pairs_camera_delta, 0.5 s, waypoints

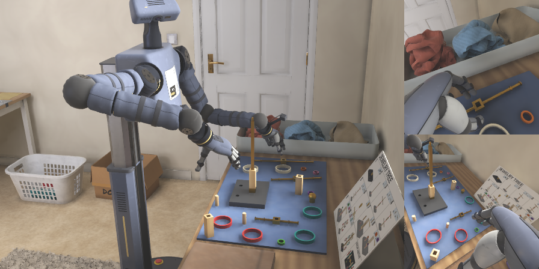R 43 95 1394, -7 80 60, 94 -15 32, 96, tips 15 -12 123, 21 106 124, 4 106 125, -13 107 122, -28 104 102. L 370 73 2074, 42 88 21, -24 33 -91, 40, tips 15 -19 124, 23 -74 126, 6 -75 125, -10 -40 66, -22 -39 59. Base. Camera 892, -4 -94 -35

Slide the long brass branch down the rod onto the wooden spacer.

R: position x=+0 y=+0 z=+1 rotation rx=+0.0 ry=+0.0 rz=+0.1 thumb thumb_x=+0 thumb_y=+0 thumb_z=+0 | L: position x=+12 y=+5 z=+22 rotation rx=+0.7 ry=-5.4 rz=-1.3 grip=-1 thumb thumb_x=+0 thumb_y=+0 thumb_z=+0 index index_x=+0 index_y=+0 index_z=+0 ring ring_x=+0 ring_y=+0 ring_z=+0 little little_x=+0 little_y=+0 little_z=-1 | base forward=+0 left=+0 turn_left=+0.0
